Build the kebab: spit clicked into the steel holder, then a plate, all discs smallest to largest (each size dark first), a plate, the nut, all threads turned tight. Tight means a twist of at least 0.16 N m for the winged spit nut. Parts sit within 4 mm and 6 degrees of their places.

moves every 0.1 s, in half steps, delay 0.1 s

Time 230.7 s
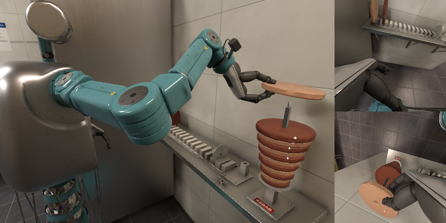C518 R574522375600506501494600500011t516533624i521559626m505559624e489524328 L408612459532565431441456432096t515512623i521394624m504394625e311590451

R500528496
R500534496e490518493
R500536496e491518492
R501536498497500503500e495508496
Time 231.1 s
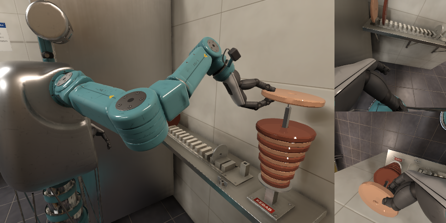C518 R574528374600506501494600500011t516533624i521559626m505560625e488527327 L408612459532565431441456432096t515512623i521394624m504394625e311590451

R500540500493498510500e501502503
R500536500493498512500
R500532500493498510500
R500530500497500507500
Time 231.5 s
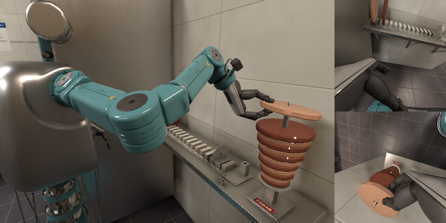C518 R574537374599513502487599496011t515533624i521559626m505560625e487528327 L408612459532565431441456432096t515512623i521394624m504394625e311590451

R500526500498500506500
R500516500
hold
hold
